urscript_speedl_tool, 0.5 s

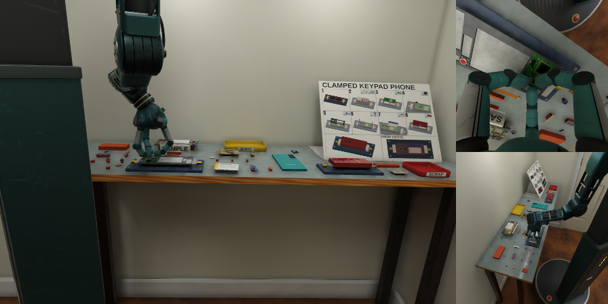R -227 264 848, 0 100 -1, -100 0 -3, 12, tips 0 -14 136, 12 7 136, -13 7 136. Base. Camera 296, 1 28 96, 100 -3 0

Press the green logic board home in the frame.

speedl(in_tool([0.028, 0.006, 0.021, 0.00, 0.00, 0.00]), a=5)
rq_move(252)
set_thumb([0.000, 0.008, -0.001])
set_index([-0.010, -0.007, -0.003])
set_middle([0.010, -0.006, -0.003])
set_base([0.000, 0.000, 0.000])
